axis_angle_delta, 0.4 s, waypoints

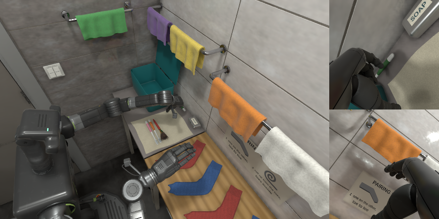R 532 -172 1092, 81 14 -57, 56 8 82, 96, tips 15 -12 123, 21 106 124, 4 106 125, -13 107 122, -28 104 102. L 724 229 898, -4 41 -91, -100 -1 3, 53, tips 16 0 125, 15 -94 126, 7 -44 74, -10 -40 66, -21 -39 60. Base. Camera 310 -476 1755, 30 61 -73, 90 -44 0

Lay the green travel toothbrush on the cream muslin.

right position: 0.0 0.0 0.0; rotation: -0.82 -0.36 0.45 0.1
left position: 4.1 2.7 -0.7; rotation: 1.00 0.01 0.02 5.4; gripper: 6.4; thumb: -0.2 0.9 -0.1; index: 0.0 -0.9 -0.1; middle: 0.0 0.0 -0.1; ring: 0.0 0.0 0.0; little: 0.0 0.0 0.0
